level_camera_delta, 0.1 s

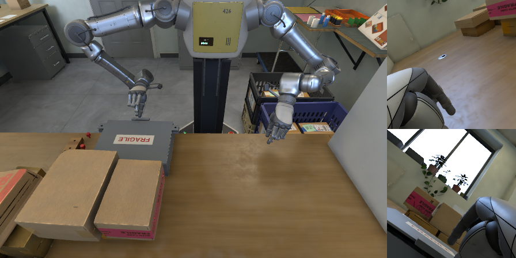R -254 568 697, -4 65 -76, -3 -76 -65, 14, tips 15 29 134, 17 71 135, 7 47 80, -11 43 72. L 302 589 562, -23 96 -13, 15 16 98, 16, tips 15 -28 134, 16 -73 136, 7 -47 80, -11 -43 72. Base. Camera 682, -1 69 72, 100 1 0

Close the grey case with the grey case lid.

R492487502506500499502t500499500i500502500m500500500r500500500 L500500500500500500501t500500500i500500500m500500500r500500499 B500500500
